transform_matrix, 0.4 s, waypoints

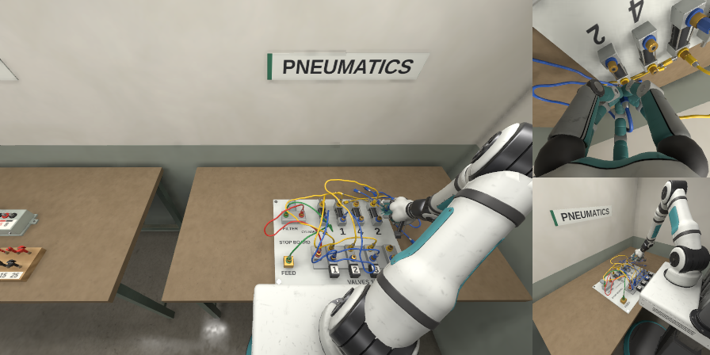R 505 -321 125, 50 9 -86, 85 16 50, 8, tips 0 -7 141, 10 -3 144, 10 11 143, -9 10 143, -9 -3 145. Base. Camera 19 184 933, 64 0 -77, 0 -100 0
matrix: -0.182 0.849 0.495 0.505 0.983 0.157 0.092 -0.321 0.000 0.504 -0.864 0.125; gripper: 0.008; thumb: 0.000 -0.007 0.141; index: 0.010 -0.003 0.144; middle: 0.010 0.011 0.143; ring: -0.009 0.010 0.143; little: -0.009 -0.003 0.145
base: 0.000 0.000 0.000

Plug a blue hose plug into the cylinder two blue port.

matrix: -0.184 0.848 0.497 0.505 0.983 0.159 0.092 -0.320 -0.001 0.505 -0.863 0.109; gripper: 0.031; thumb: 0.000 0.017 0.119; index: -0.025 0.002 0.113; middle: -0.020 -0.012 0.110; ring: 0.022 -0.012 0.111; little: 0.029 0.000 0.110
